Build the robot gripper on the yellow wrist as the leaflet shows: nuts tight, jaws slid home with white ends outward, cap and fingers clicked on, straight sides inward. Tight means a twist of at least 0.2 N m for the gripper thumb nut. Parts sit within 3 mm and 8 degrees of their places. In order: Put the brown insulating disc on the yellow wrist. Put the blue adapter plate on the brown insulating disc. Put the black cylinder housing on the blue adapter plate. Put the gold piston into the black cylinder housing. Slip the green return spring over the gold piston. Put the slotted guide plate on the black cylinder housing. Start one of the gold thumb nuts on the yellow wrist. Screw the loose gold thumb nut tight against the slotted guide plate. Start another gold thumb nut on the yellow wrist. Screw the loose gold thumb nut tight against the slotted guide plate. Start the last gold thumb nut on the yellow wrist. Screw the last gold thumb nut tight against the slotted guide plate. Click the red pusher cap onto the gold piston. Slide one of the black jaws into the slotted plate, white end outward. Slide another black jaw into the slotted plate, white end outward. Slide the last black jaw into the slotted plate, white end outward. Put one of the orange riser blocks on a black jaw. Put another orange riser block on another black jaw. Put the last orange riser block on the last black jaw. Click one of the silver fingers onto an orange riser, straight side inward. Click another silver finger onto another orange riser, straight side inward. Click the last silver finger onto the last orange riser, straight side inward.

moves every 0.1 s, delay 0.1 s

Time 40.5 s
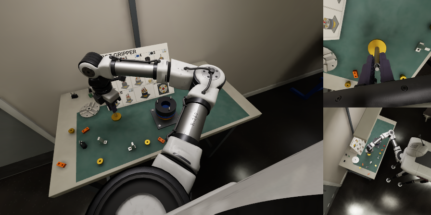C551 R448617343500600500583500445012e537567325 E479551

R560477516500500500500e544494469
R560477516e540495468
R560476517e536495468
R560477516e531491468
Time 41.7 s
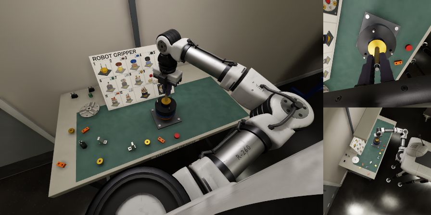C551 R502610358499600500583500445012e567565297 E479551

hold
hold
hold
R499502500
R499505500500500499500
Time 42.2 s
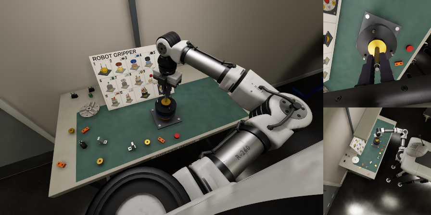C551 R502611358500600500583500445012e567565297 E479551

R500508500
R500509500
R500512500
R500515500
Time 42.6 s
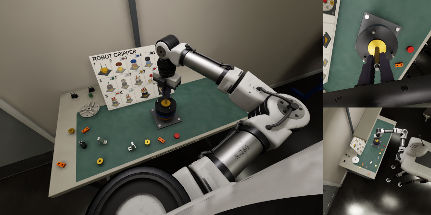C551 R502614358500600500583500445012e568567297 E479551

R500516500e501507500
R500514499e501504499
R500510499e501503499
R500507499e501504499
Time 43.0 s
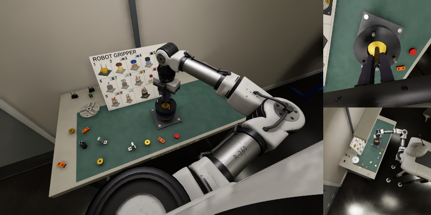C551 R502621358500600500583500445012e568570297 E479551

R500503500e500500500
hold
hold
hold
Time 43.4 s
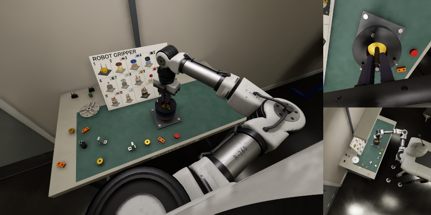C551 R502621358500600500583500445012e568570297 E479551

R500501500500500500519
hold
hold
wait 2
R500501500
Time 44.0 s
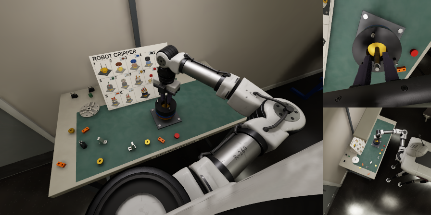C551 R502622358500600500583500445030e568570297 E479551

R500499500
R500492500
R500482500
R500472500
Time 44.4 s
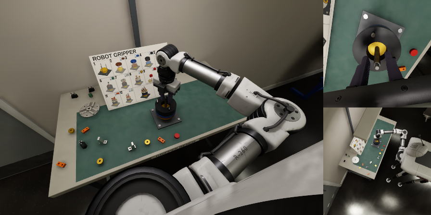C551 R502619358500600500583500445031e568569297 E479551

R500466500
R500469501
R500477501e497486501
R500488500
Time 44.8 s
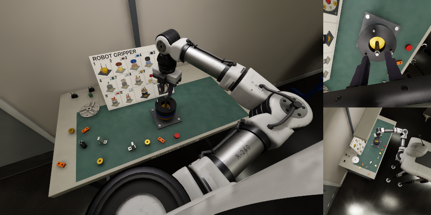C551 R502607359500600500583500445031e567563297 E479551

hold
hold
hold
B500503500
B501509500
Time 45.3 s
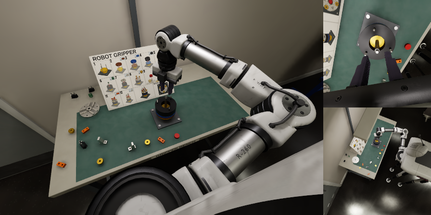C551 R502606358500600500583500445031e567562297 E479551

B503519500
B505528501
B506534501
B506537501
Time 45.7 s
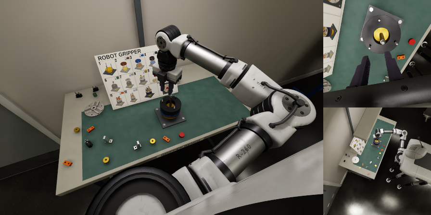C551 R502606358500600500583500445031e567562297 E479551

B505536501
B505532501
B504525500
B503516500
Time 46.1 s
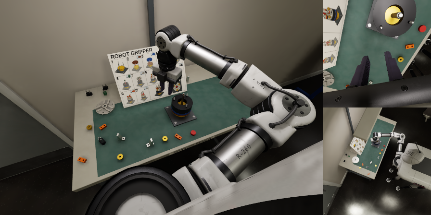C551 R502606358500600500583500445031e567562297 E479551

hold
hold
hold
hold
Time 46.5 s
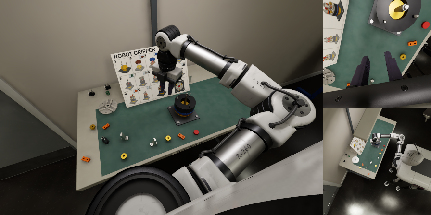C551 R502606358500600500583500445031e567562297 E479551

hold
hold
hold
R489500505500500500512
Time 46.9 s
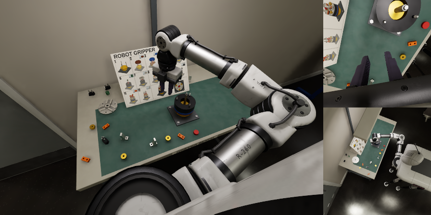C551 R502606358500600500583500445031e567562297 E479551

R476499511
R460498519
R451498524
R444498527e458493542
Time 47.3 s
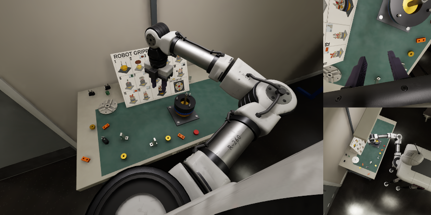C551 R488605365500600500583500445043e557561308 E479551

R442498528e454492540
R442498528e451493537
R442497528
R442498528
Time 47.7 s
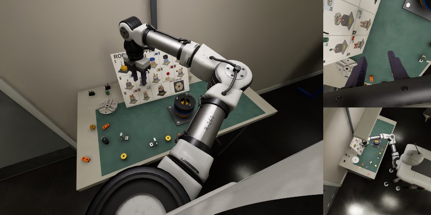C551 R465604375500600500583499445043e537559323 E479551

R441498528
R441498528e439498524
R442498528e437497519
R442497529e432498515
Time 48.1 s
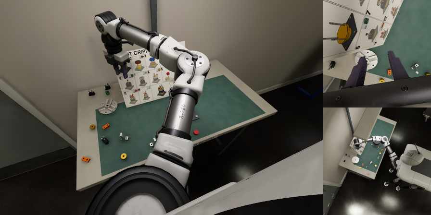C551 R441603386500600499583500445043e513558333 E479551

R443498528e429500510
R445500527
R449503525501501500500
R458518521
